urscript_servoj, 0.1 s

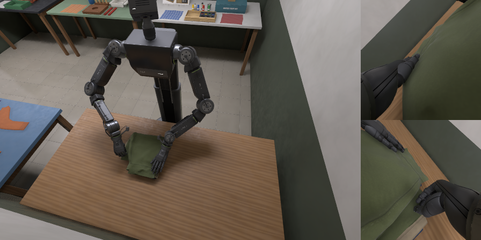R joints 40 37 -69 88 34 -43 34, 532 -123 52, -2 5 -100, 91 41 0, 6, tips 13 30 105, 17 49 105, 3 49 105, -10 49 103, -23 50 92. L joints 30 31 -68 82 -6 -35 65, 542 113 4, 24 -6 -97, -94 25 -24, 26, tips 47 -87 62, 23 -121 81, 4 -130 84, -14 -120 83, -34 -103 71. Torso joints 841. Base. Camera 878 362 1045, -55 -15 -82, -21 98 -4
servoj([0.6995, 0.6530, -1.2023, 1.5425, 0.5991, -0.7504, 0.5900]) # right
rq_move(236) # right
set_thumb([0.013, 0.030, 0.105]) # right
set_index([0.017, 0.049, 0.105]) # right
set_middle([0.003, 0.049, 0.105]) # right
set_ring([-0.010, 0.049, 0.103]) # right
set_little([-0.023, 0.050, 0.092]) # right
servoj([0.5292, 0.5479, -1.1806, 1.4246, -0.1056, -0.6099, 1.1353]) # left
rq_move(174) # left
set_thumb([0.047, -0.087, 0.062]) # left
set_index([0.023, -0.121, 0.081]) # left
set_middle([0.004, -0.130, 0.084]) # left
set_ring([-0.014, -0.120, 0.083]) # left
set_little([-0.034, -0.103, 0.071]) # left
set_torso([0.841])
set_base([0.000, 0.000, 0.0000])

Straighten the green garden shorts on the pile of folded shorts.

servoj([0.6973, 0.6470, -1.2033, 1.5313, 0.5975, -0.7440, 0.5882]) # right
rq_move(237) # right
servoj([0.5459, 0.5446, -1.2001, 1.4087, -0.0607, -0.6149, 1.1149]) # left
rq_move(222) # left
set_thumb([0.047, -0.088, 0.062]) # left
set_index([0.023, -0.117, 0.085]) # left
set_middle([0.004, -0.118, 0.096]) # left
set_ring([-0.014, -0.121, 0.082]) # left
set_little([-0.034, -0.103, 0.072]) # left
set_base([0.000, 0.000, 0.0001])
